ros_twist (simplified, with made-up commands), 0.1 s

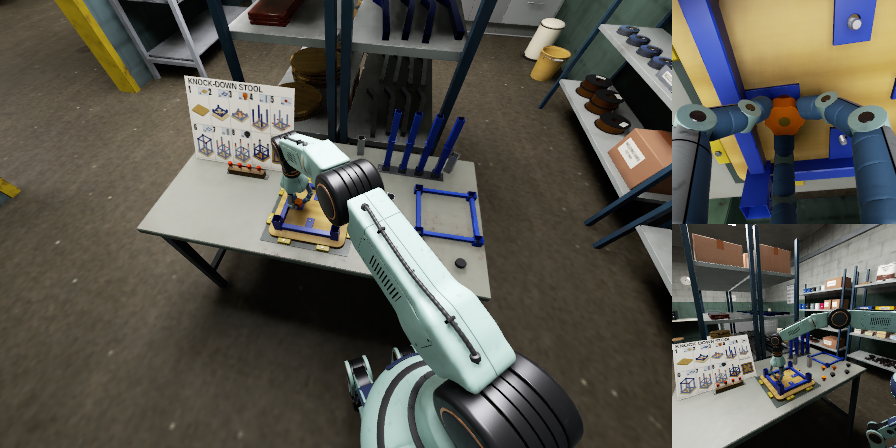R 636 210 54, -1 0 -100, -88 -47 1, 20, tips 0 -18 144, 16 10 144, -16 9 144. Base. Camera 42 195 783, 54 -12 -84, -21 -98 0

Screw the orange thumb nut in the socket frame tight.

twist: {linear: {x: 0.000, y: 0.000, z: 0.000}, angular: {x: 0.00, y: 0.00, z: 0.00}}
gripper: {position: 0.018}
thumb: {thumb_x: 0.000, thumb_y: 0.000, thumb_z: 0.000}
index: {index_x: 0.000, index_y: 0.000, index_z: 0.000}
middle: {middle_x: 0.000, middle_y: 0.000, middle_z: 0.000}
cmd_vel: {linear: {x: 0.000, y: 0.000}, angular: {z: 0.00}}
